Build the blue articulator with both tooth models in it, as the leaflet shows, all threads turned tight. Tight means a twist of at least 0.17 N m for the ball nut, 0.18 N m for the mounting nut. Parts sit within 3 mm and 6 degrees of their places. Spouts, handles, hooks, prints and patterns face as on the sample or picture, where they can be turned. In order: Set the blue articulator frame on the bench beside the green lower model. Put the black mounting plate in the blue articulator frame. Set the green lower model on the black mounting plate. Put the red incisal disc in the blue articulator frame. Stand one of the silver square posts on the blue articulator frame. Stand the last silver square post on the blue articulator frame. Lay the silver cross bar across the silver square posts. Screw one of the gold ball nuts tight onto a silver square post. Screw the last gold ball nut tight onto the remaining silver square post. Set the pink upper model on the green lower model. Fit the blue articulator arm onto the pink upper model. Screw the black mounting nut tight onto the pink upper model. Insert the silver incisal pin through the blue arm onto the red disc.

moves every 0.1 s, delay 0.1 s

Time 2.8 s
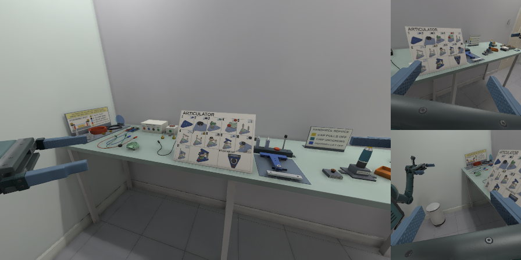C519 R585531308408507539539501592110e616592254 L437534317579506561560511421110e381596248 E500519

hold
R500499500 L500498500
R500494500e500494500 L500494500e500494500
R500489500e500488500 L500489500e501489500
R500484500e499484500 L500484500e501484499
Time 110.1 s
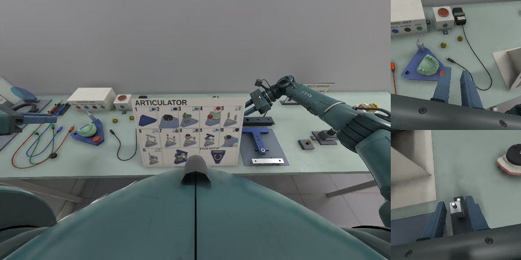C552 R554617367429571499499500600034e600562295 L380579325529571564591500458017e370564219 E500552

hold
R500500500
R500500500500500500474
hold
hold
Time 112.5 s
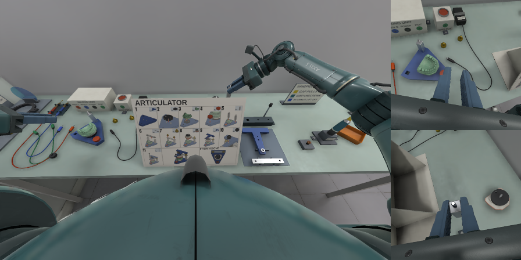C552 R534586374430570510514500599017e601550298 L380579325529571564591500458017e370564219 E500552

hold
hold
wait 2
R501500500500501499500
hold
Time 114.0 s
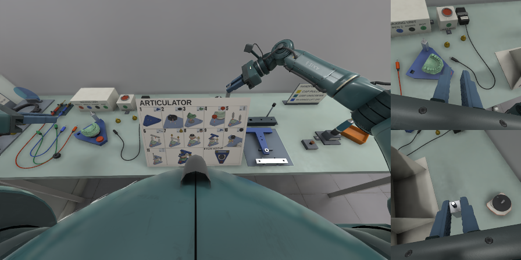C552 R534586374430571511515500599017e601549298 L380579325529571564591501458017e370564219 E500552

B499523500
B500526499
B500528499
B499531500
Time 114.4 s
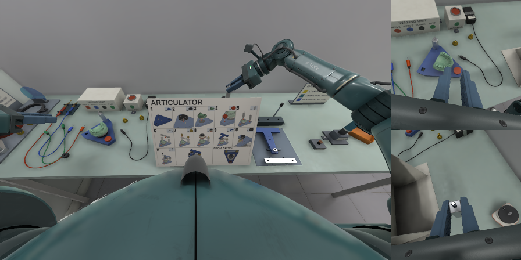C552 R534586374430571511515500599017e601549298 L380579325529571564591501458017e370564219 E500552

B499533500
R499499499 B499534500
B499536500
B499537500
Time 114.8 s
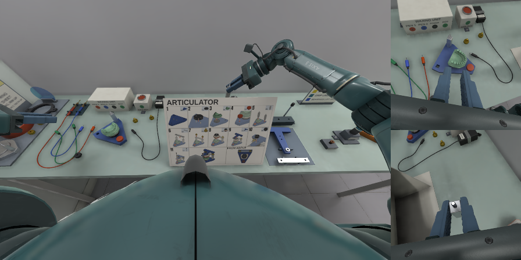C552 R534586374430571511515500599017e601549298 L380579325529571564591500458017e370564219 E500552

B500538499
B500539499
B499540500
B499539500
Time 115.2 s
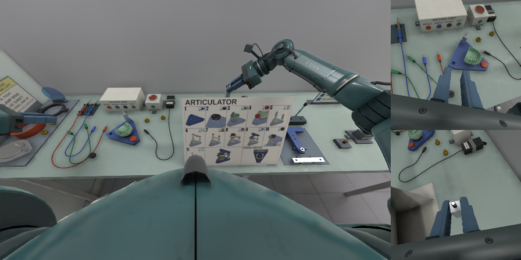C552 R534586374430571511515500599017e601549298 L380579325529571564591500458017e370564219 E500552

B499539500
B499538499
B499537499
B499536500
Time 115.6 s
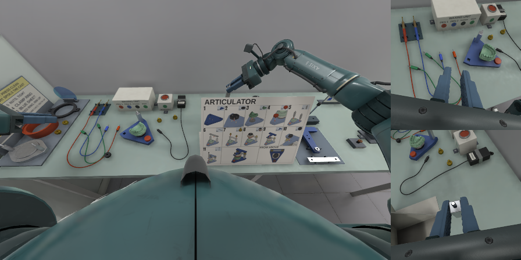C552 R534586374430571511515500599017e601549298 L381579325529571564591500458017e370564219 E500552

B499535500
B499533500
B500531500
B500528500
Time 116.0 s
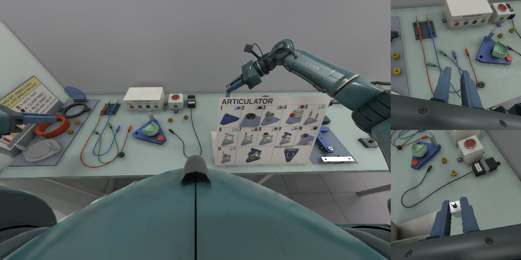C552 R534585374430571511515500599017e601549298 L380579325529571564591500458017e370564219 E500552

B499525500
B499523499
B500520499
B500518500
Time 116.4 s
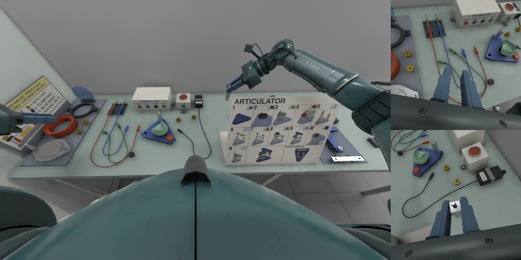C552 R534585374430571511515500599017e601549298 L380579325529571564591500458017e370564219 E500552

B500514500
B499511500
B500507500
hold
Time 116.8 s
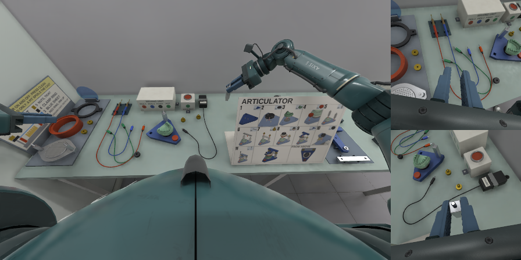C552 R534585374430571511515500599017e601549298 L381579325529571564591500458017e371564219 E500552

hold
hold
hold
hold
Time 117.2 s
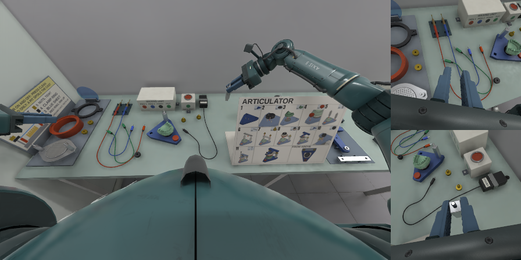C552 R534585374430571511515500599017e601549298 L380579325529571564591500458017e370564219 E500552

hold
hold
R493496500500501500500
R484492501500502500500
R471486501500503500500
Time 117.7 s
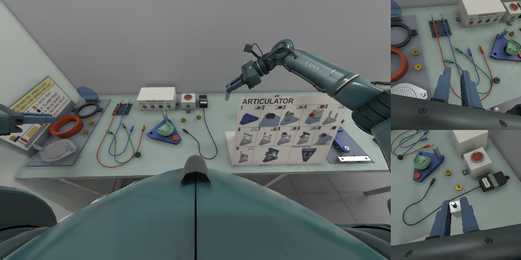C552 R532584374430571512516500599017e600549299 L380579325529571564591500458017e370564219 E500552

R460482500500505501500
R452482498501507501500
R449485496501508500500
R448489495500508500500
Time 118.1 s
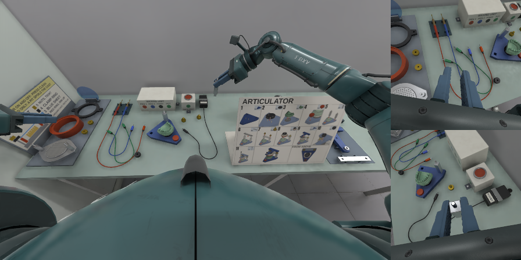C552 R515578374431570518524499597017e594545303 L380579325529571564591500458017e370564219 E500552

R446493493500508500500
R447498491500508500500
R448502489500507500500
R449507488500507500500
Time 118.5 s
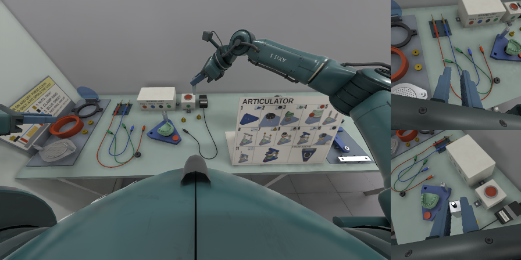C552 R491575371434570526535499593017e583542309 L380579325529571564591500458017e370564219 E500552

R450512487500508500500e469493510
R451517485500508500500e467495509
R453520484500508500500e464499508
R456525483500508501500e464505506
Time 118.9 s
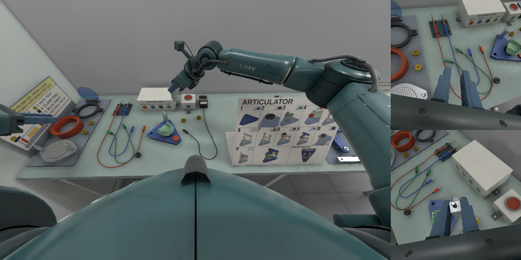C552 R472581366437571532544499590017e573540312 L380580325529571564591501458017e370564219 E500552

R459528483500508501500
R463533481500508500500
R467537481500508500500
R472538482500508500500
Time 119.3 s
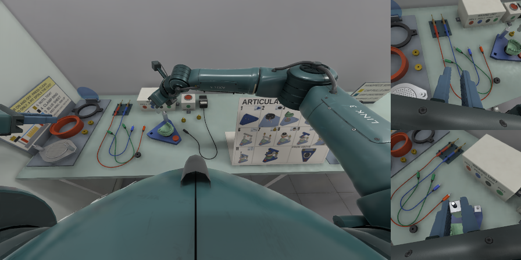C552 R452595357441570540555499583017e553547313 L380580325529571564591501458017e370564219 E500552

R478536483500507500500
R485528486500505501500
R491518492500504501500
R496510496
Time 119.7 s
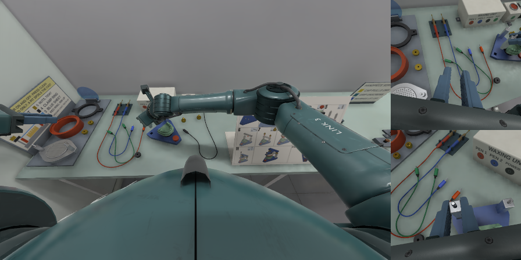C552 R443609351444570545563500578017e545556311 L381580325529571564591500458017e371564219 E500552

hold
hold
hold
hold
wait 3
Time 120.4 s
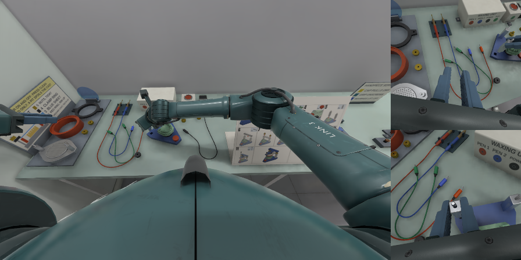C552 R442610350445570545563500577017e545556311 L380580325529571564591500458017e370564219 E500552

R500503500
R500507500
R500511500500499500500
R500512500
R500511500
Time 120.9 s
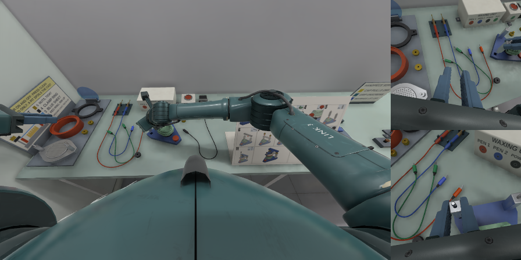C552 R443613350445570545563500578017e545558310 L380580325529571564591500458017e370564219 E500552

R499509500
R499508500
R500508500499500499500
R500509500
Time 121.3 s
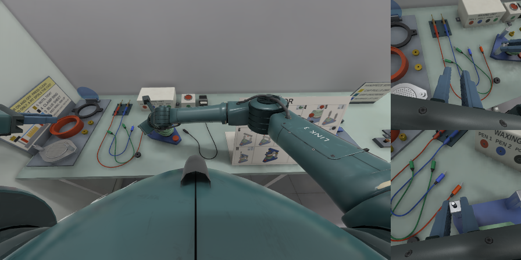C552 R442617350445570545563500578017e544561309 L380580325529571564591500458017e370564219 E500552

R500510501e496500500
R500511501499500499500e496501500
R500513501
R500512501499500498500
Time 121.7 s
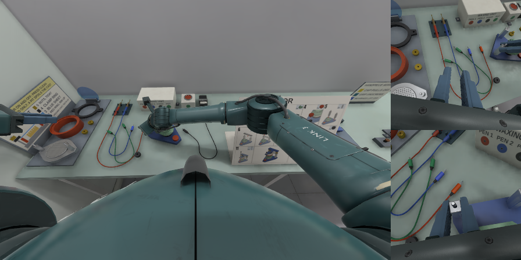C552 R442619350445571544563500578017e543560310 L380579325529571564591501458017e370564219 E500552

R500511501
hold
hold
R500510501
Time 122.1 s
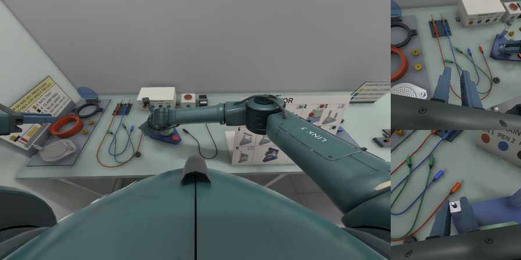C552 R442619350445571544562500578017e542560310 L380579325529571564591501458017e370564219 E500552

R500511501
R500513501
R500515501
R500518501
R500521501498500498500
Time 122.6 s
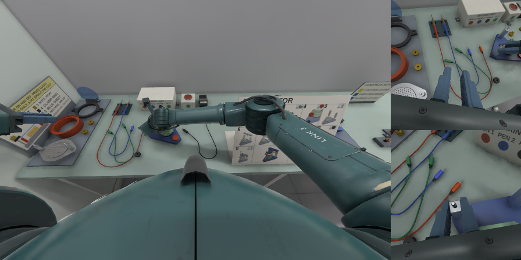C552 R442620351445571544562500578017e542561310 L380579326529571564591501458017e370564220 E500552

R500524501
R500526501
R500527501
R500528501
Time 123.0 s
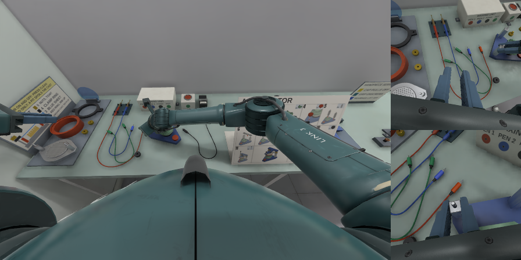C552 R441620351444570544562500578017e541561310 L380579326529571564591501458017e370564220 E500552

R500528501496501496500
R501528501496501496500
hold
R501528501
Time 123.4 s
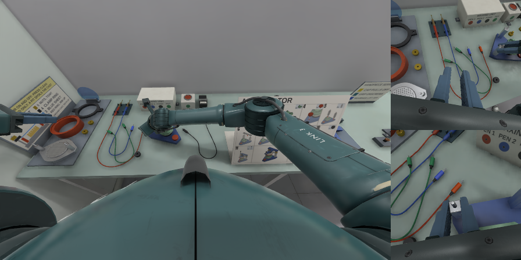C552 R441620351445570545562499578017e541561310 L380579326529571564591501458017e370564220 E500552

hold
Le503508503
Le506517507
Le507521509
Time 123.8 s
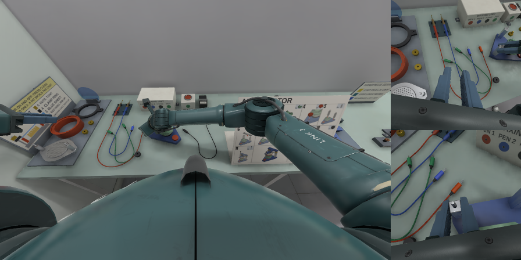C552 R441620351445570545562499578017e541562310 L380579326529571564591501458017e371568221 E500552

Le508523510
Le509522512
L498502504e509520513
Le509518513
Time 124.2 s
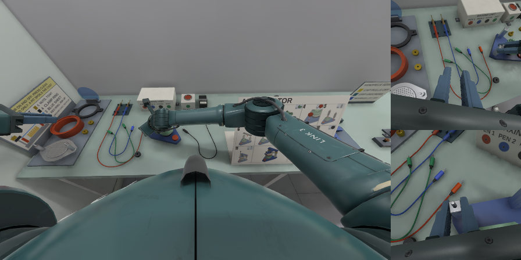C552 R441620351445570545562499578017e541562310 L380579326529571564591501458017e375577226 E500552

hold
hold
hold
R501525501
R501523501
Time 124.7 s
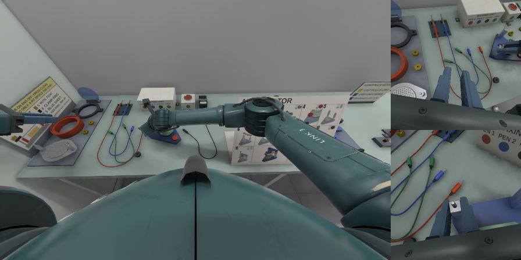C552 R441620351445570545562499578017e541562310 L380579326529571564591501458017e376579228 E500552

hold
hold
R501517501498500498500
R502511500498500499500
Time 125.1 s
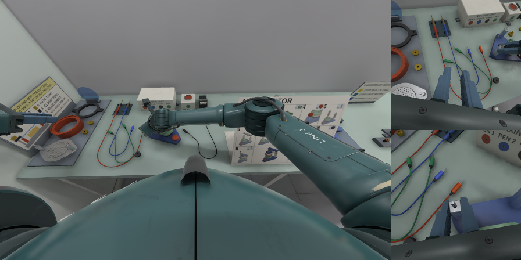C552 R441620351444570545562500578017e542562310 L380579326529571564591501458017e376579228 E500552

R502506500499500499500
R502501500500500499500
R502500500
R501499500500500499513
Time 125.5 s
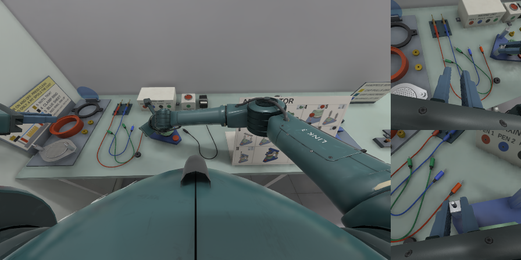C552 R442620350444570544562500578017e544562309 L381579325529571564591500458017e377579227 E500552

hold
hold
R500501499
hold
hold
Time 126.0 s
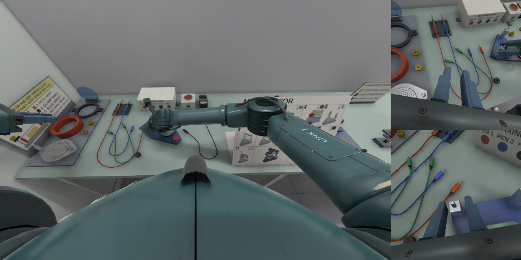C552 R442620350444570545562500578030e544562309 L380579325529571564591500458017e377579227 E500552

hold
hold
R500501500
R500502500
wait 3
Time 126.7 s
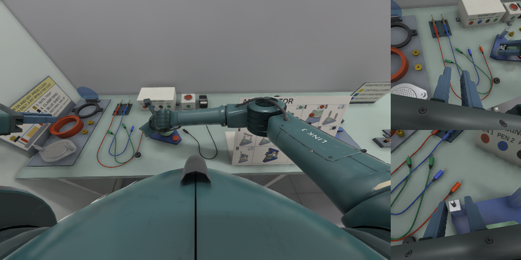C552 R442620350444570545562500578030e543562309 L380579325529571564591500458017e377579227 E500552

R500496500 L507498500500501500517
R500491500 L516495500500503500500
R500484500 L529491500499505501500
R501477500e503484506 L540489500499508501500
R506469500 L549489500499509500500
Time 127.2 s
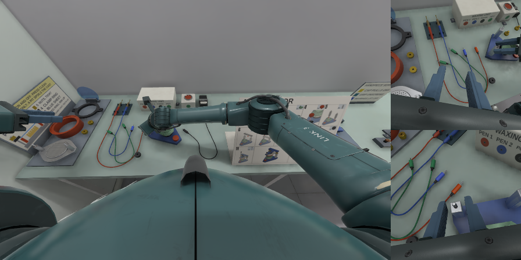C552 R442617350444570545562500578030e544560310 L387577325531572562589501454034e376578228 E500552

R512465499500501499500 L553490499499510500500
R519461498500502499500 L554492498500510500500
R527459497 L555494497499510500500
R534460496500502500500e535473504 L555496498499510500500
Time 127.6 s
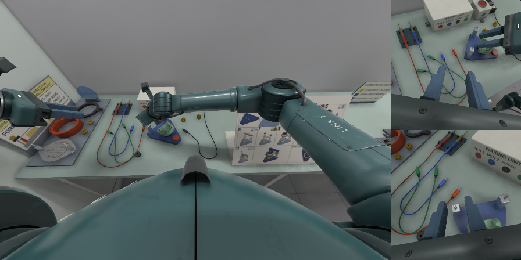C552 R449599349446570546564499577030e554548313 L413572325540573556581501441034e371571234 E500552

R537463495 L554497498500510500500
R533471495500502500500 L546498498500508500500
R528479496 L537500498500507500500
R525483496499501500500 L532500499500506500500
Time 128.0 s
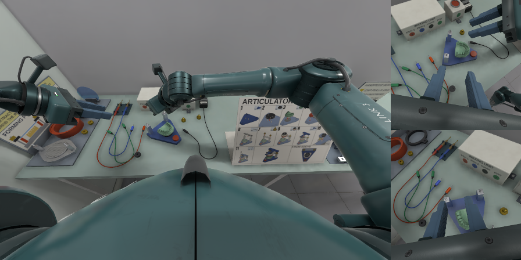C552 R463584347447570547566499575030e568540313 L434571324546574549572501431034e366558242 E500552

R525484497 L530501499499506500500e497481521
R526485497500501500500 L530501499499506500500e506511528
R527486497500501500500 L531501500500506500500e514530533
R527487496500501500500 L531502499500506500500e517530533
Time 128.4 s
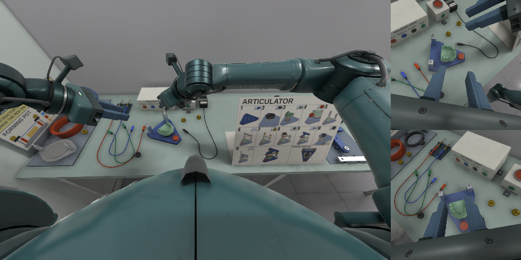C552 R474577345447570548567500574030e579536310 L447572323550574544566500425034e369560253 E500552

R535483495500502500500 L537502499500507500500
R545481493 L543503499500507501500
R550481493500502500500e546487475 L537503499500506501500
R551483493500502500500 L524503499500504500500
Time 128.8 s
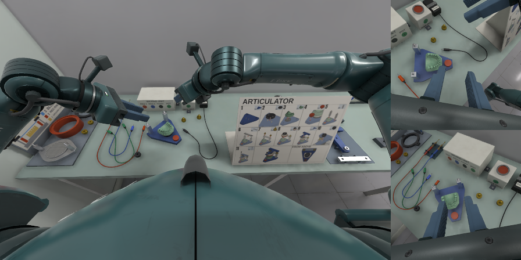C552 R491570342448570549569500573030e596531302 L464573323554575539558501418034e379570270 E500552

R550484492499502499500 L511502499500502500500
R551486492499502499500
R553487493500502500500
R554489493500502500500
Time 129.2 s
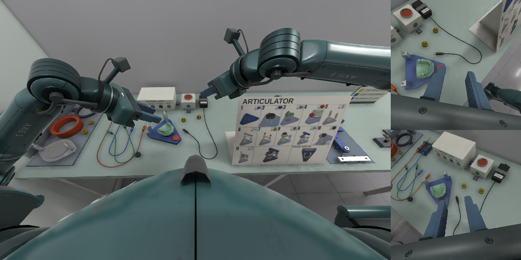C552 R514563339450570551571500570030e615530286 L468574323554575537556501417034e381571273 E500552

R553491492500502500500e533500452
R553492492499502500500
R553493492499502500500
R554494493
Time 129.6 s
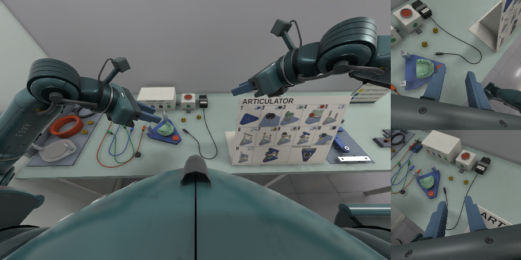C552 R537559335451570552573500568030e628532265 L468574323555575537556501417034e381571272 E500552

R554496493500502500500
R554497492
R553498492500502499500
R553500492499502499500
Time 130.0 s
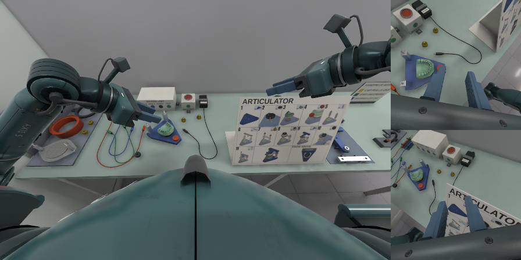C552 R560557332453570553575500566030e633535243 L468574323555575537556501417034e381571272 E500552

R552502493499502500500
R547503494500502500500
R536503495
R524503497
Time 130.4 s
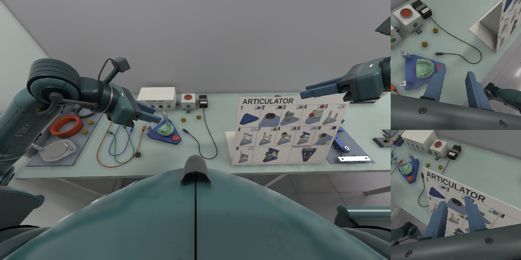C552 R582558328454570555577500564030e633537230 L468574323555575537556501417034e381571272 E500552

R512502499
hold
hold
hold
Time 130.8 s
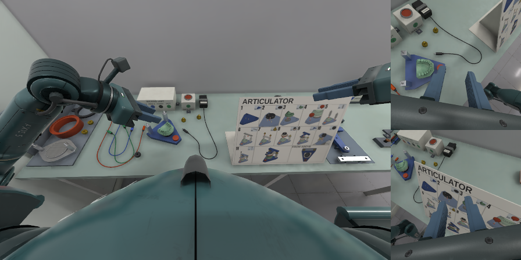C552 R586558328455571555577500564030e633537228 L468574323554575537556501417034e381571272 E500552

hold
hold
R500499500
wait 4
B500498500
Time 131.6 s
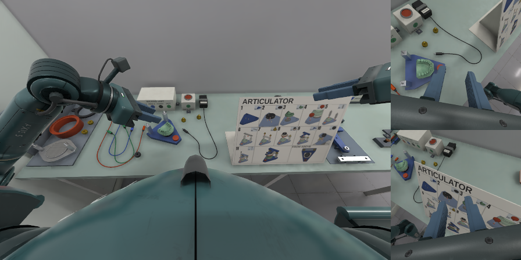C552 R586558328455571555577500564030e633537228 L468574323554575537556501417034e381571272 E500552

B499495500
B499491500
B499489500
B499487500
